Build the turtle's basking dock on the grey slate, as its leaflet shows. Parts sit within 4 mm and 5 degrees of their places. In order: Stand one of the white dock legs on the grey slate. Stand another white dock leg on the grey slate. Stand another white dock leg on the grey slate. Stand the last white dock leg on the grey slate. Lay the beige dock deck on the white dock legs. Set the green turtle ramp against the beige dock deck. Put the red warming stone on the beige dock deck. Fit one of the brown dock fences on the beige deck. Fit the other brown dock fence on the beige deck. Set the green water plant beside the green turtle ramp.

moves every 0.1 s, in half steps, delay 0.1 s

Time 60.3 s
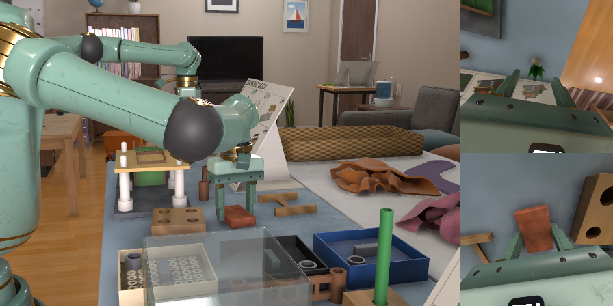C512 R504586492501600501407501462056e486528422 L466561618499600500481500598066e395499613

R500424500
R500410500
R498410500
R498424500 L498500500
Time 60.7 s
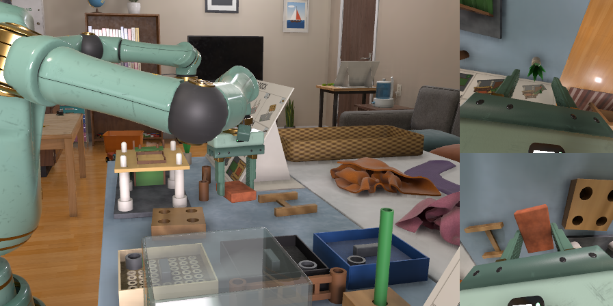C512 R503570492501600501407501462056e488521421 L466561618499600500481500598066e395499613

R500454500
R500482500
hold
hold
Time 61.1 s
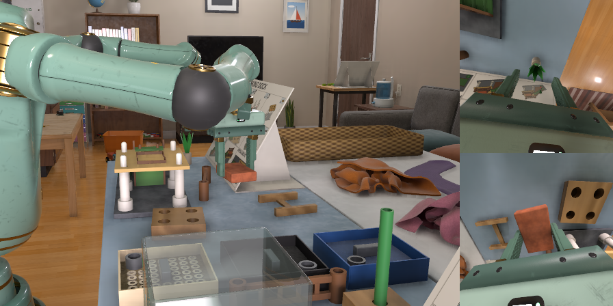C512 R503562492501600501407501462056e489516422 L466561618499600500481500598066e395499613

R496480499
R491458502500502500500
R475436513500504500500
R452426525500504500500
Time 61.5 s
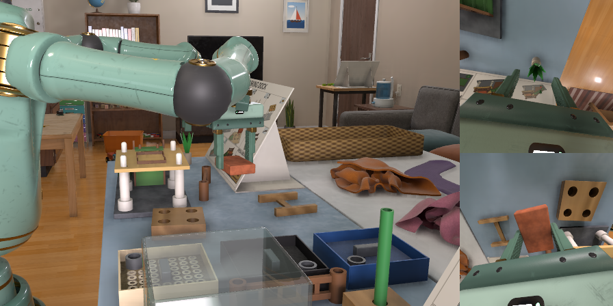C512 R502557493501600501407501463056e489514422 L466561618499600500481500598066e395499613

R427438539500506500500
R409460547500510500500
R400482552500510500500
R398494553500510502500
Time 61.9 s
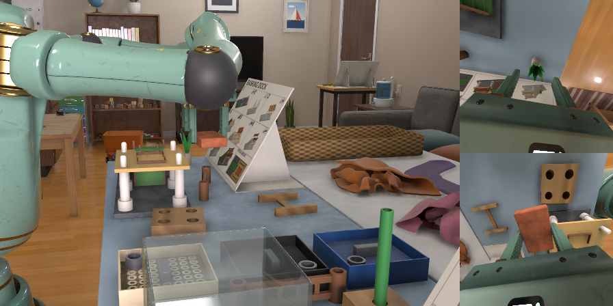C512 R486546502501600501405502469056e492510430 L466561618499600500481500598066e395499613

R396500555500512502500
R397504555500512502500
R402514552502510500500
R414526544502508500500
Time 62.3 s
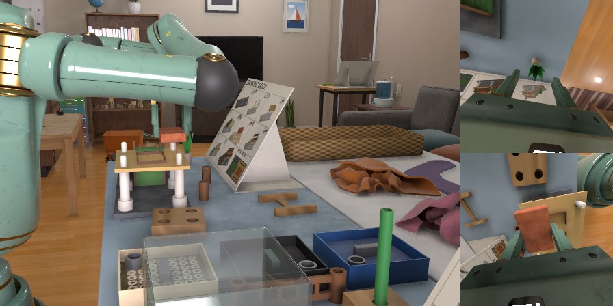C512 R465547514501600501403501477056e492513448 L466561618499600500481500598066e395499613

R441534529
R471532515500502502500
R489520504
hold
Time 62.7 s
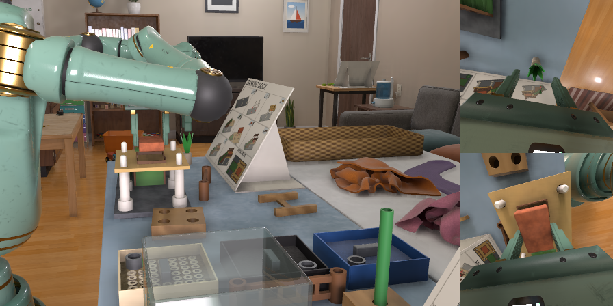C512 R455553519500600501402500480056e490519459 L466561618499600500481500598066e395499613

hold
hold
R498508500
R498516500
R498518498
